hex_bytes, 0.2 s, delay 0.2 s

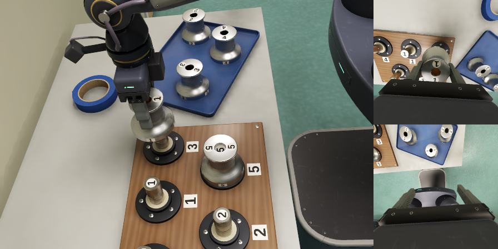R 133 301 811, 0 100 0, 4 0 100, 110. L -136 486 469, 0 100 0, 4 0 100, 64. Camera 636, -10 75 65, 99 13 0

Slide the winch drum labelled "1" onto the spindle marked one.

7FF7FA7FF80080080000080460186F80080080082F
